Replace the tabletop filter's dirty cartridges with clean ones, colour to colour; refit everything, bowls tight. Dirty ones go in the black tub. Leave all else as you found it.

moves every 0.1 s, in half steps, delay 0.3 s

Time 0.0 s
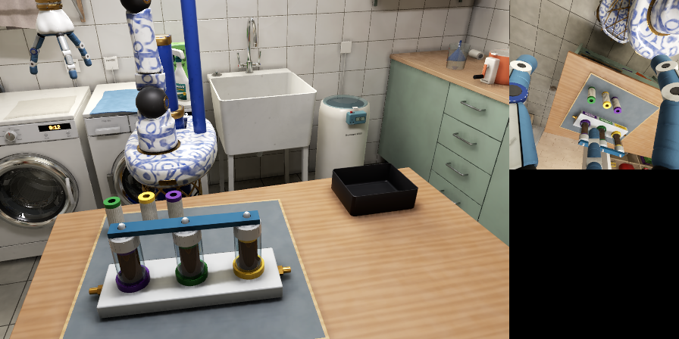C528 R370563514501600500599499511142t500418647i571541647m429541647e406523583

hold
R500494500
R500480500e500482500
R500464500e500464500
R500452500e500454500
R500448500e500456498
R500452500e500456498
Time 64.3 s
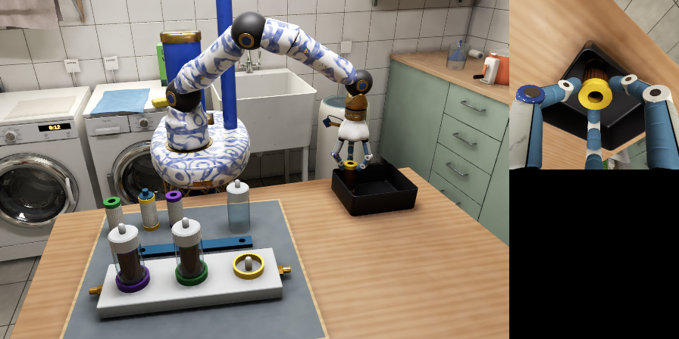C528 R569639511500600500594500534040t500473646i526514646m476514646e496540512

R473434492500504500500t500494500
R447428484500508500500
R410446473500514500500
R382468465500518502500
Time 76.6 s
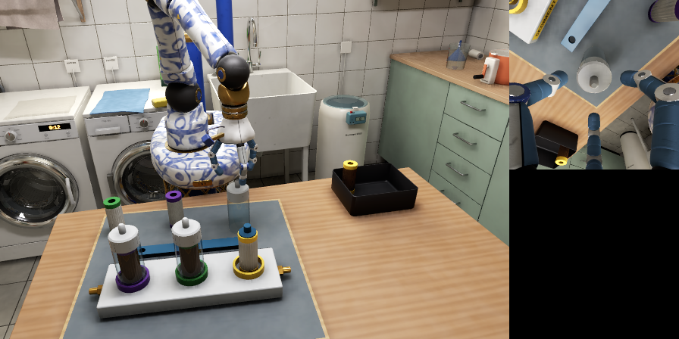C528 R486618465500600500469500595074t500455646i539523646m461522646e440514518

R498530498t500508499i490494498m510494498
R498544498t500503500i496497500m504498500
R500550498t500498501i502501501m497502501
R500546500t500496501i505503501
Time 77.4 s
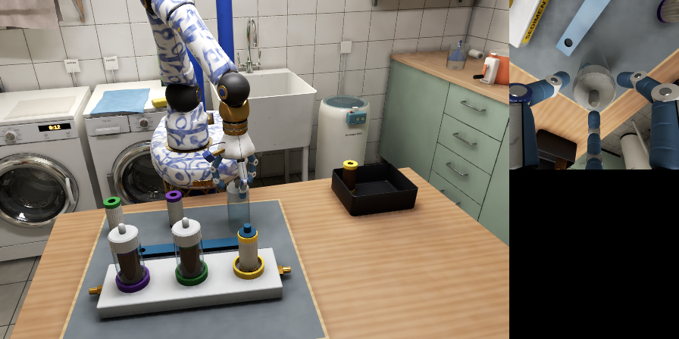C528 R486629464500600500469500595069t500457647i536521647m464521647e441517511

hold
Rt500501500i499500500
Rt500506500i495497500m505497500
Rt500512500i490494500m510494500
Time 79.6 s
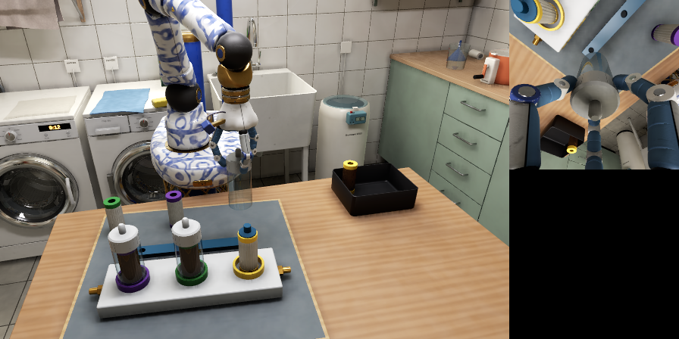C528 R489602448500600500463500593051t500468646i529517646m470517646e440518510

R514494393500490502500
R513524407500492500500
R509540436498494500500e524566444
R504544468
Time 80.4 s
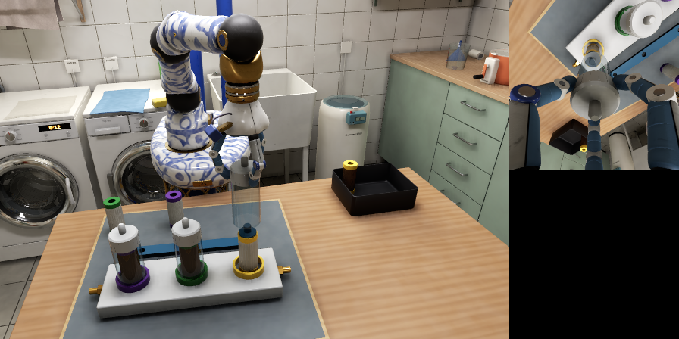C528 R493593414500600501453499588051t500468646i529517646m470517646e450541483

R498508500
R498516498
R498520498
R500522498
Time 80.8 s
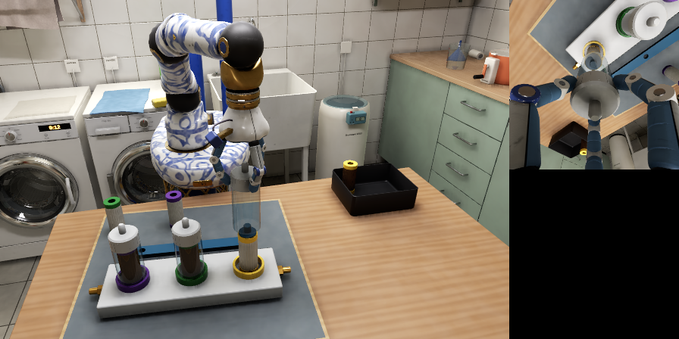C528 R493595414500600500453500588051t500468646i529517646m470517646e450541483

R500534500
R500546498
R500562500
R500570500
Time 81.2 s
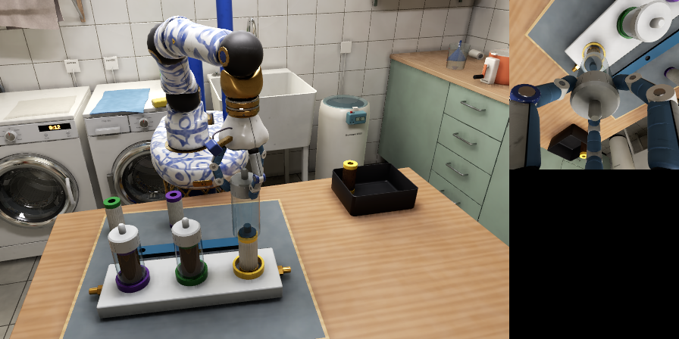C528 R493599414500600500453500588051t500468646i529517646m470517646e449542482

R500562500
R498544500i475486488m525487488
R500522500
hold
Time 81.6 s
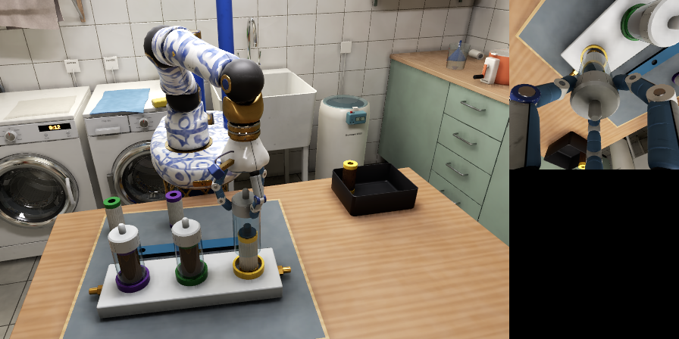C528 R493612414500600500453500588051t500468646i529517646m470517646e447543481

hold
hold
R500500500
hold
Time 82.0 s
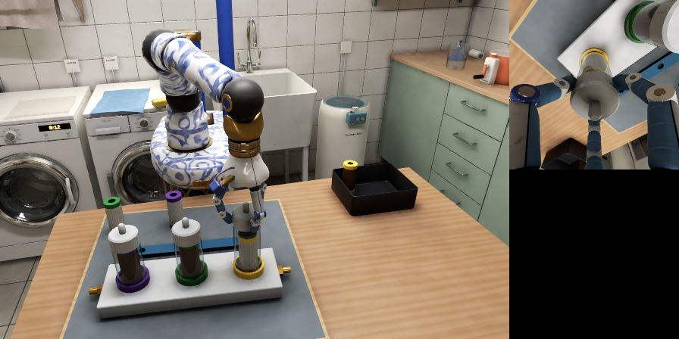C528 R493618414500600500453500588051t500468646i530517646m471517646e446545480

R500504498
R500506498
R500508500
R500510500
R500512500
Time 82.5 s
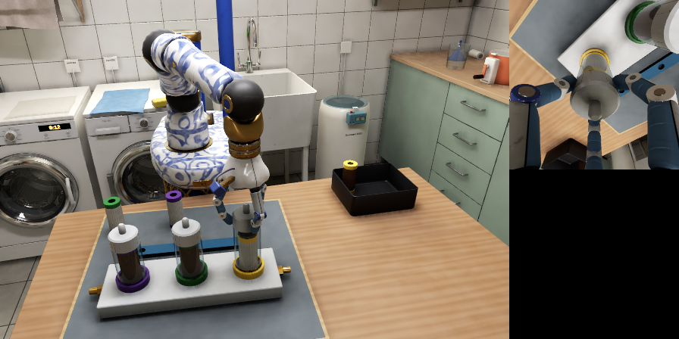C528 R493619414500600500453500588051t500468646i530517646m471517646e446545480

R500512500
hold
hold
R500500500
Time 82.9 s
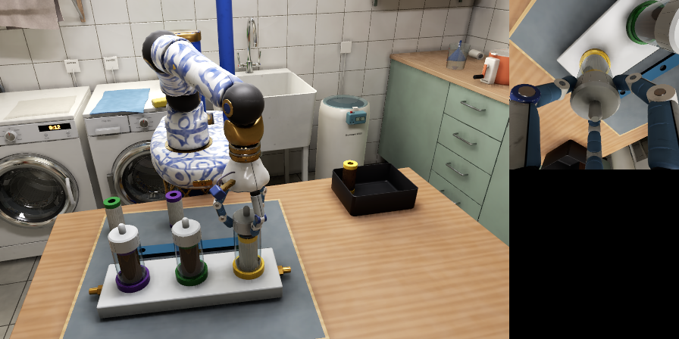C528 R493620414500600500453500588051t500468646i529517646m471518646e446546479

R502492502
R502492502
Ri475486490m525486489
R500500502
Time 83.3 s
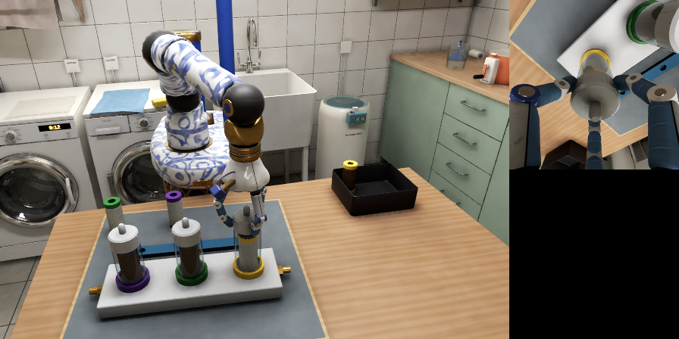C528 R494620414500600500453500588051t500468646i529517646m471518646e446545479

R500508500
R498510500
R498510500
R500510500
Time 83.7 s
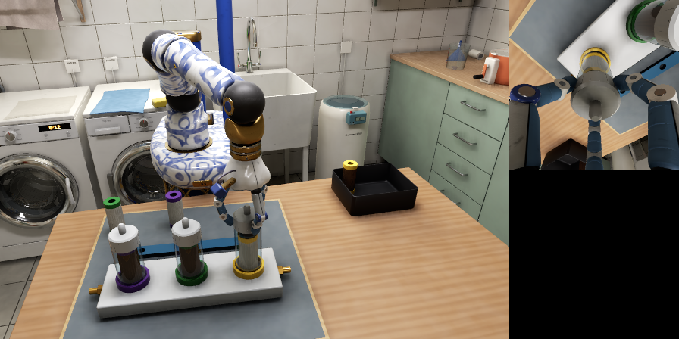C528 R494620414500600500453500588051t500468646i530518646m471518646e446545479

Ri474486489
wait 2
R500500500
R500492498
R500492498
R498494500
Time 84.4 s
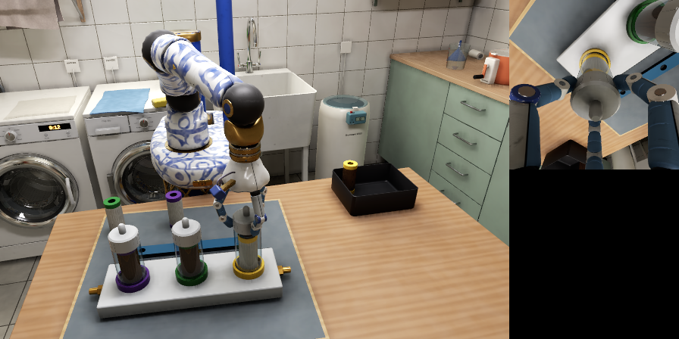C528 R493620414500600500453500588051t500468646i530517646m471518645e446545479

R498500502
R500508500
R500510500
R500510500
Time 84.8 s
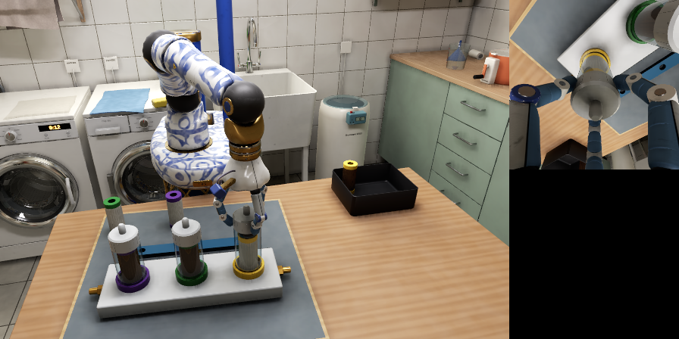C528 R493619414500600500453500588051t500468646i530517646m471518646e446545479

hold
R500502500
hold
hold
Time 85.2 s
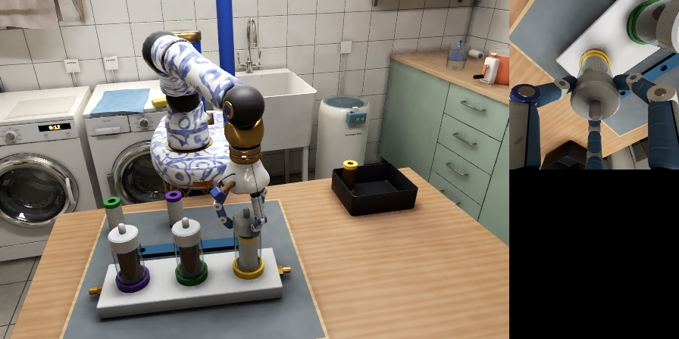C528 R493621414500600500453500588051t500468646i530517646m471518646e446546479

R500498500500530500500
R498498500500564500500
R498500500500590500500t500518494i473487489
R498500500500606500500
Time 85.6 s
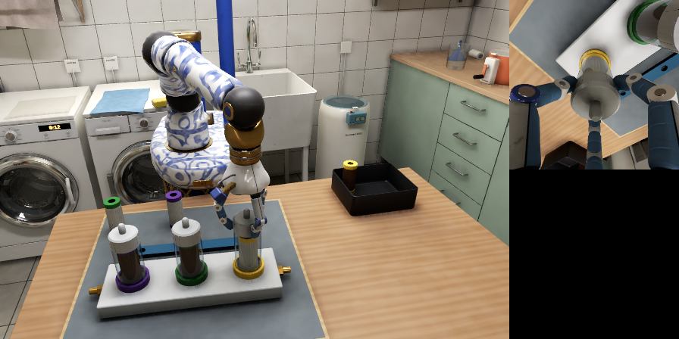C528 R493622414500600500455500589051t500468646i530518646m471518646e446546479

R496500500498614500500
R496500502498616500500
R498500502500616498500
R498500502500616498500
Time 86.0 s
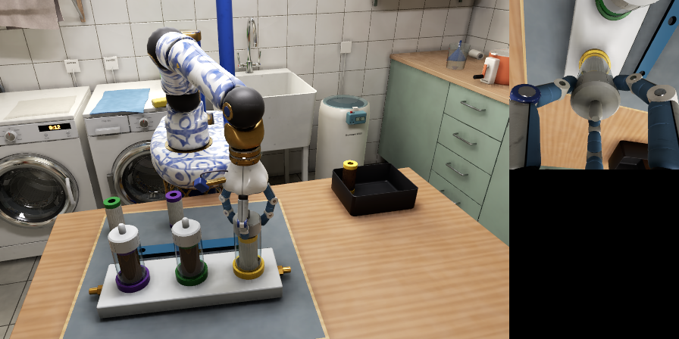C528 R493622414500600500521500598051t500468646i529518646m471518646e449544480

R498500502500614500500
R498500502500614500500
R498500502498616500500
R498500502498616500500
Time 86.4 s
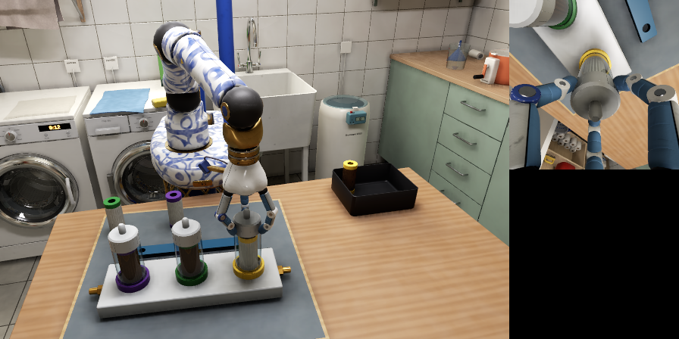C528 R493622414500600500587500549051t500468646i529518646m470518646e453541483

R500500502500616498500
R500500502500616498500
R500498502498616500500
R500498502498614500500
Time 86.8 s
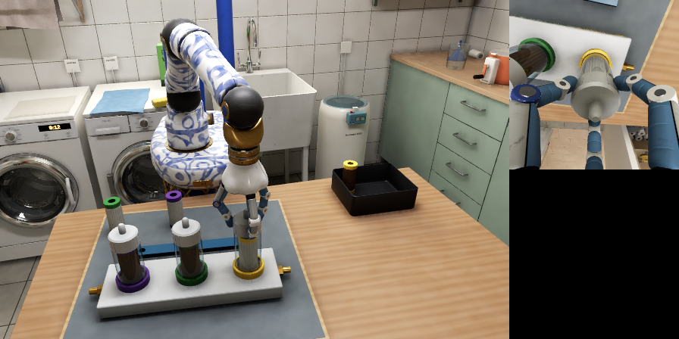C528 R492622414500600500595500468051t500469646i529518646m470518646e457540485

R500500502500614500500
R500500500500616500500i475486489
R500498500500616500500
R500498500498616500500
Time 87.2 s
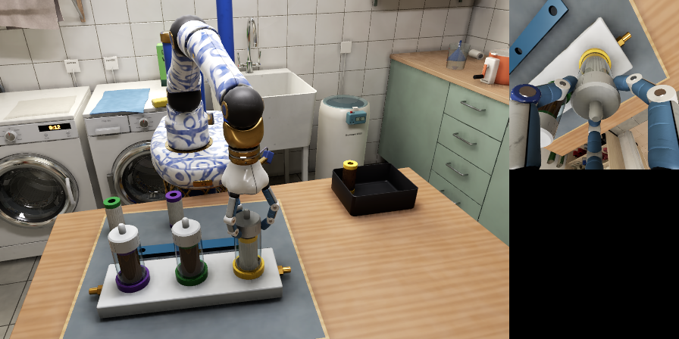C528 R493622415500600500539500408051t500469646i529518646m470518646e461538487

R500500500498616500500
R500500500500616500500i473486488
R500500500500616500500
R500498500500614500500
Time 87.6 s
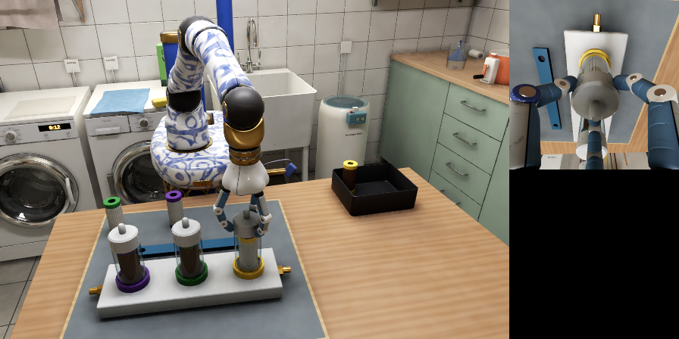C528 R493622414500600500457500410051t500469646i530518646m471518646e466539489

R500498500500614500500
R500500498500616500500
R500500500500616502500
R498498500500616502500
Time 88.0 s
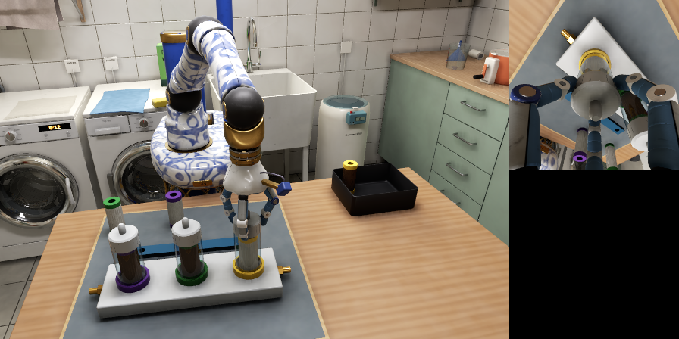C528 R493622414500600500404500472051t500468646i530518646m471518646e470539490

R498500500500616500500
R498500500500612500500
R498498500500598500500
R498498500500580500500
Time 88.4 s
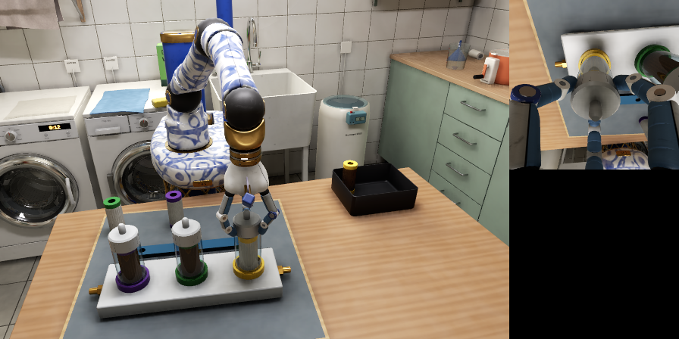C528 R493622414500600500416500554051t500468646i529518646m470518646e475541491

R498498500500546500500
hold
R500498500500502500500
hold
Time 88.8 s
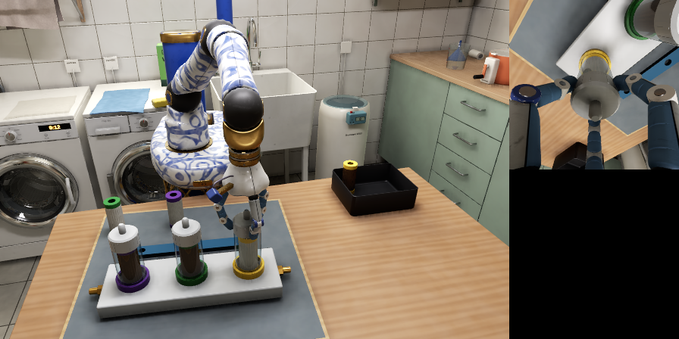C528 R492622413500600500466500594051t500468646i529518646m470518646e478542492

hold
R498498500500498500500t500514495i480490492m520490492
R498498500500494500500t500505499i493496498m507496498
R498498500500492500500t500499500i501500500m500501500
R500498500500488500500t500499500m500501500
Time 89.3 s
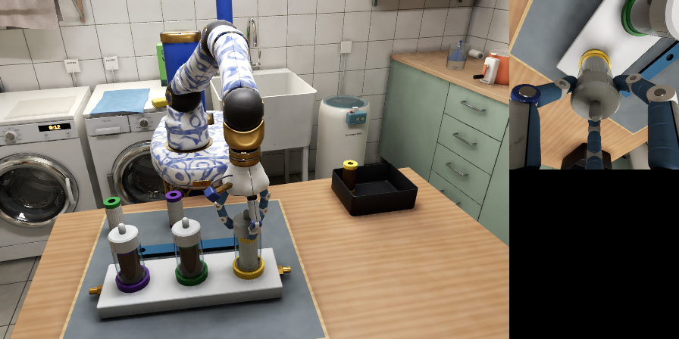C528 R492622413500600500468500595051t500468646i529518646m470518646e479542492

R500498502500466500500t500498500i502500500m500501500
R500498502500438500500t500498500i502501500m499501500
R498498502500412500500t500493500i505502500m496503500
R498498502500394502500t500492500m495503500
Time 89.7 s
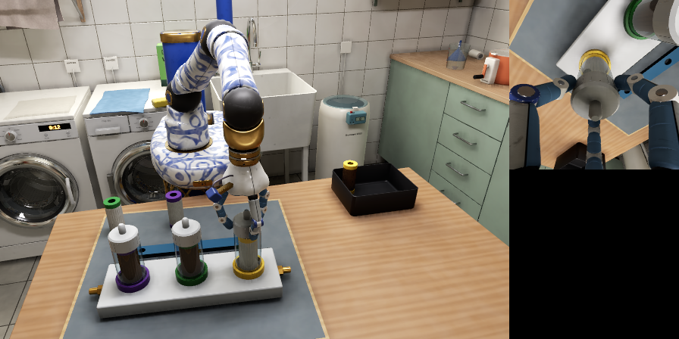C528 R492622413500600500461500592056t500466647i531519646m468519646e478542492

R500498502500386502500t500495500i503501500m497501500
R500496502500386500500m499500500
R500498502502386500500
R500498500502386500500
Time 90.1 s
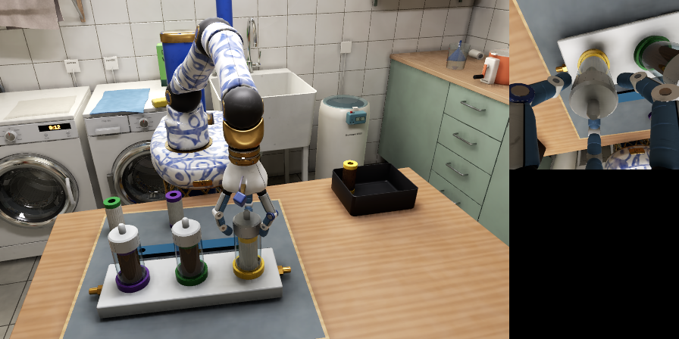C528 R492622414499600499412500548066t500459647i535521646m464521646e475540492

R500498500500386500500
R500498500500386500500
R500498502500386500500
R500500500500386500500
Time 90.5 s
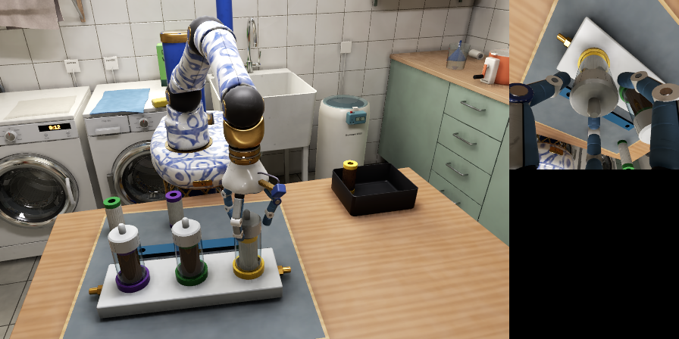C528 R493622414500600500406500467067t500458647i535521646m464521646e471539490

R498500500500386500500e473498490
R498500500500386502500
R500500500500386502500
R502500500502386500500
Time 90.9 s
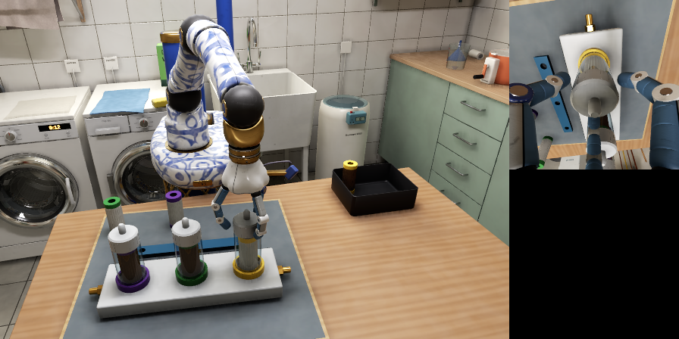C528 R493621414500600500462500408067t500458647i535521646m464521646e466539489

R500500500502386500500
R498500500500386500500
R500500502500384502500
R500500500500384502500
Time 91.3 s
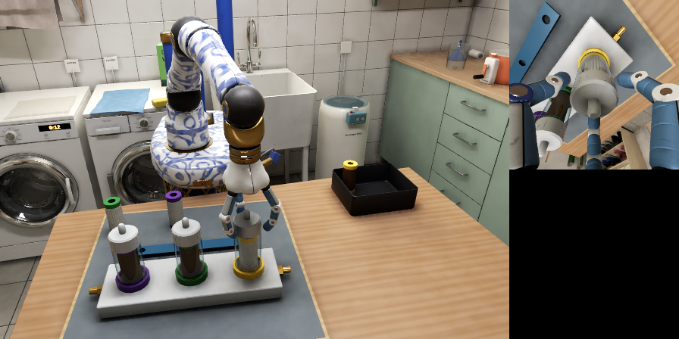C528 R493621414500600500543500410067t500458647i535521646m464521646e462539487

R500500500500386500500
R500498500502386500500
R500498500502386502500
R500500500500386502500
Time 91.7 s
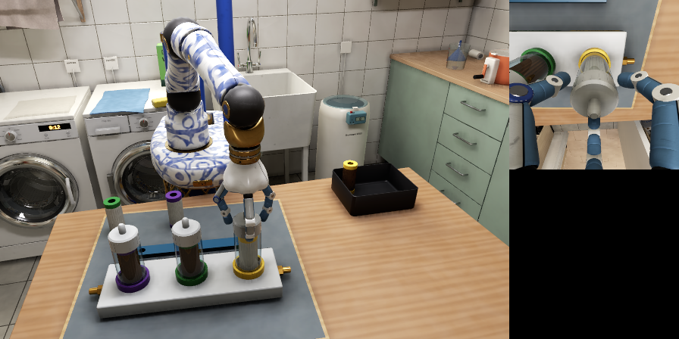C528 R493622414500600500596500472067t500458647i535521646m464521646e458539485

R500502500500386500500
R500500502500386500500
R500500500500386500500
R500500500500386502500
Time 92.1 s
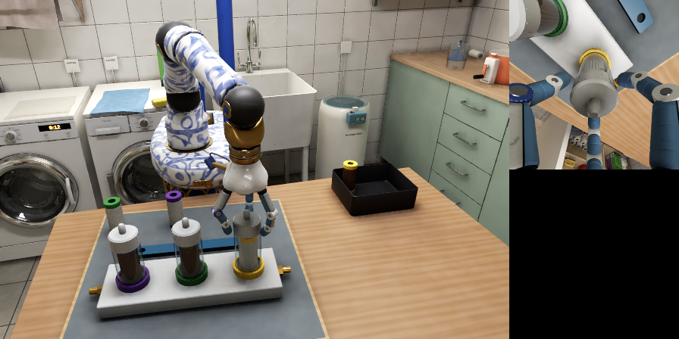C528 R493622414500600500585500552067t500458647i535521646m464521646e454541483

R500500500500386502500
R498500500502388500500e477516486
R498500500502402500500
R500500500500422500500
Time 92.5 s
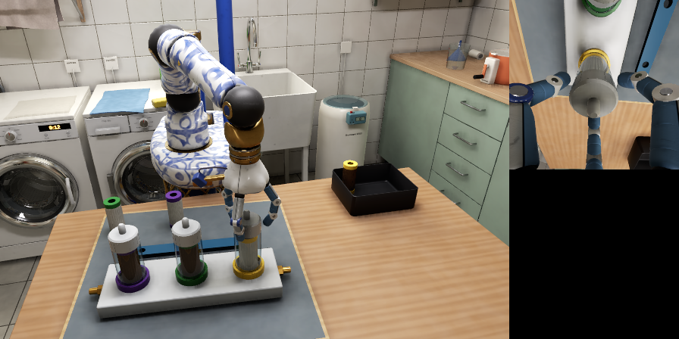C528 R493622414500600500519500598067t500458647i535521646m464521646e450542482

R502500502500454500500
hold
hold
hold
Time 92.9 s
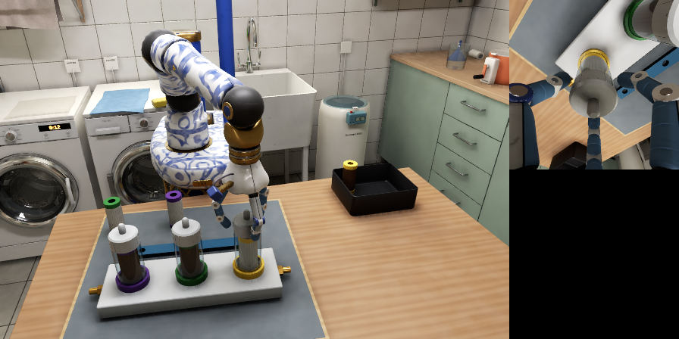C528 R493622414500600500455500589067t500458647i535521646m464521646e446545479

Rt500506500i496497500m505497500
Rt500511500i491494500m510495500
Rt500512500i490494500m510494500
Rt500502499i498499499m502499499
Rt500508497i491495497m509495497
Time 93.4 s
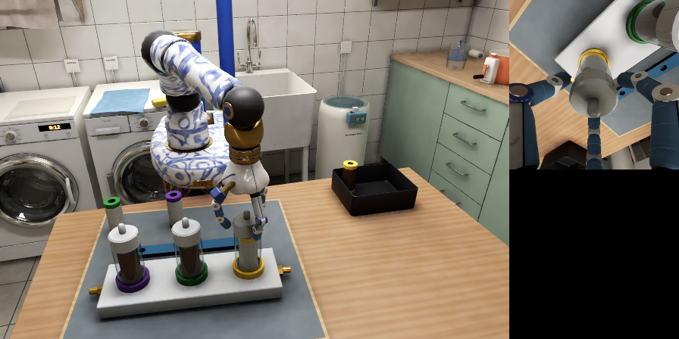C528 R493622414500600500453500588065t500460647i535520646m465520646e446545479

Rt500515495i483490493m517490493
Rt500518493i479488491m520488491
Rt500517494m520488492
R500498500500516500500
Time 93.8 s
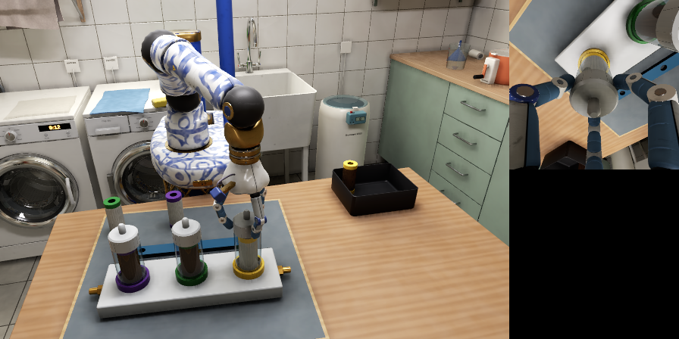C528 R493622414500600500453500588054t500465647i530517646m470518646e446545479

R500498500500546500500m519488492
R500498500498576500500
R498498500498598500500
R498500500500610500500
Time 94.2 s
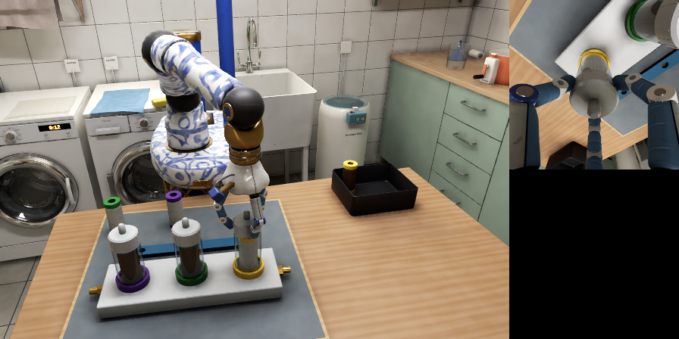C528 R493622414500600500460500592052t500466646i529517646m471518646e446545479

R500500500500616500500
R500498500500616500500
R498498500498616498500
R498500500498616498500
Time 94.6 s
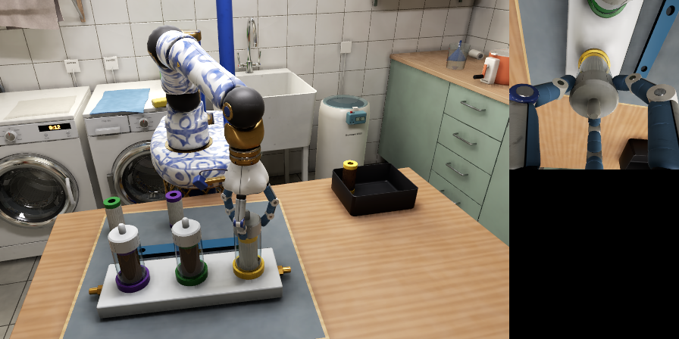C528 R493622414500600500531500595052t500466646i529517646m471517646e449543481

R498500500500616500500
R500498500500616500500
R500498500500614500500
R498498500500614500500
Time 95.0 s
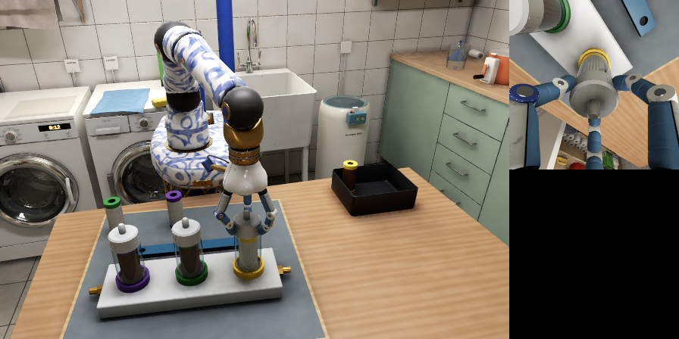C528 R493622414500600500592500539052t500466646i529517646m471518646e453541483

R498498500498616500500
R500498500498616500500i481488492m519486492
R500498500498616498500
R498498500500616498500
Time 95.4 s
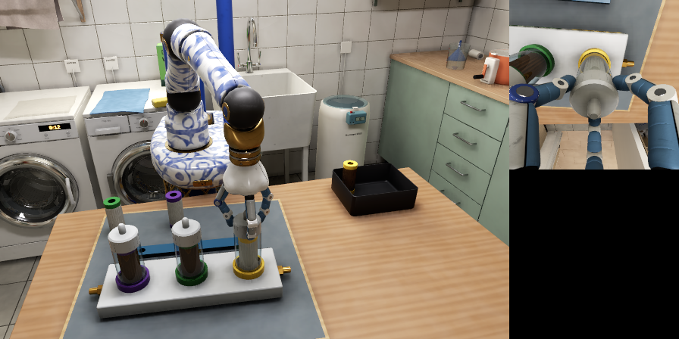C528 R493622414500600500591500458052t500466646i529517646m471518646e458540485

R498498502500616500500
R500498500500614500500
R500498502498614500500
R498498502498616500500
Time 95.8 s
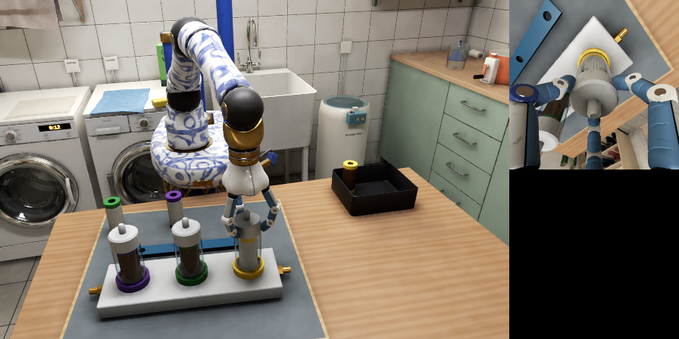C528 R493622414500600500528500404052t500466646i529517646m471517646e462539487

R500498500500616500500
R500498500500616500500
R500498502498616500500
R500498502498616500500
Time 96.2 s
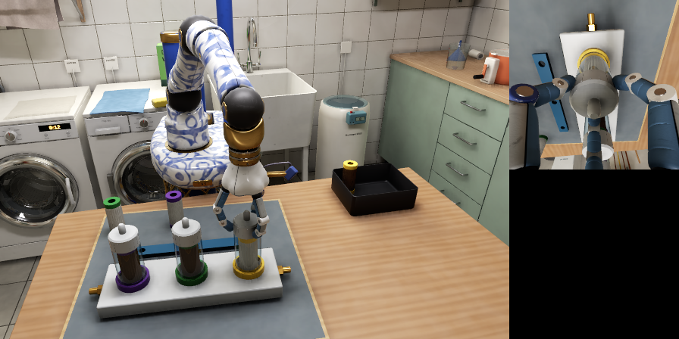C528 R493622414500600500447500415052t500466646i529517646m471517646e466539489

R500498500500616500500
R500498500500614500500
R500498500500614500500
R500498500498616500500
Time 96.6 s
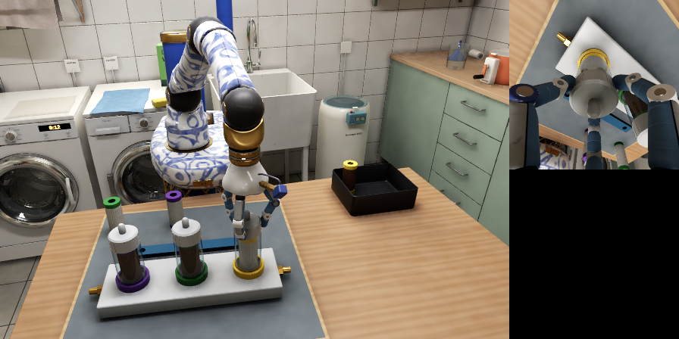C528 R492622414500600500401500483052t500466646i529517646m471517646e471539490

R500498500500616500500
R500498500500606500500
R500498500500592500500
R500498500500564500500
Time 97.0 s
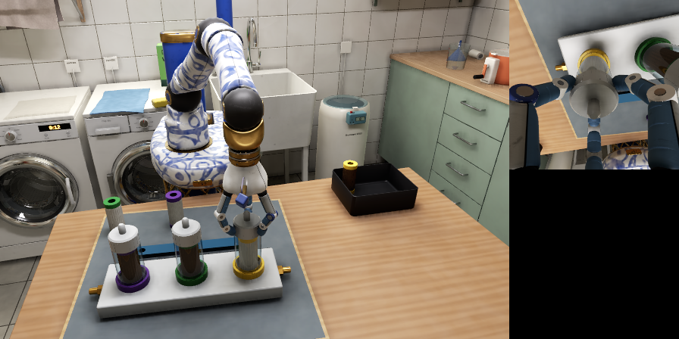C528 R492623414500600500422500562052t500466646i529517646m471517646e475541491

R500498500500530500500
hold
hold
hold
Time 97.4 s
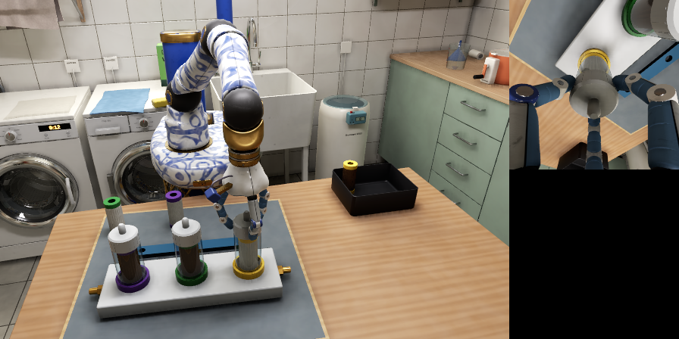C528 R492623414500600500468500595052t500466646i529517646m471517646e478542492

hold
R500498500500496500500t500508498i490494497m510493497
R500498500500494500500t500499500i500500501m501500500
R500500500500492500500i501500500m499500500
R500500500500488500500t500499500i501500500m499501500
R500500500500466500500t500498500i502500500m499501500
